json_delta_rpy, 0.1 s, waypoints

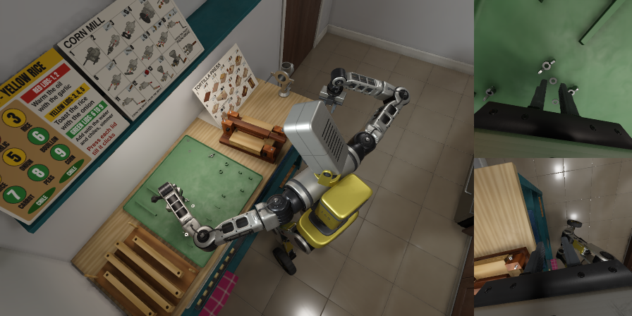R 310 -330 217, 0 1 -100, -91 -42 0, 34. L 429 531 40, 1 0 -100, 72 -69 0, 24. Base. Camera -167 470 1279, 44 -23 -87, -59 -80 -9

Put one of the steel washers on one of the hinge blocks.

{"right": {"position": {"x": 0.3, "y": 0.2, "z": -0.8}}, "left": {"position": {"x": 0.8, "y": -0.3, "z": -22.7}}}
